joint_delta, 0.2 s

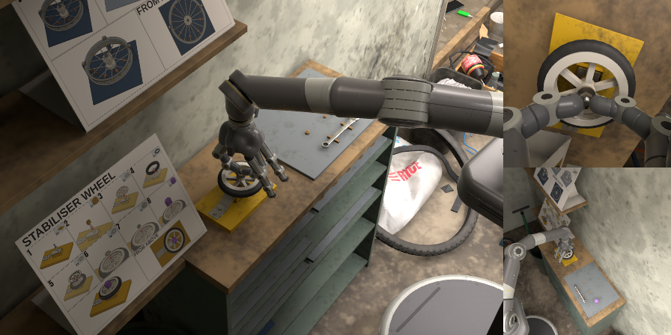R joints -62 67 -51 65 27 81 150, 615 427 90, 0 0 -100, -94 -35 0, 5, tips 0 -16 158, 30 108 170, 0 12 160, -30 99 175. Torso joints 831. Camera -287 1280 1424, 49 -48 -73, -70 -71 0

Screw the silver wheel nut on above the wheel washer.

R503498507499495496475504t500498500i500500500m500503500r500500500
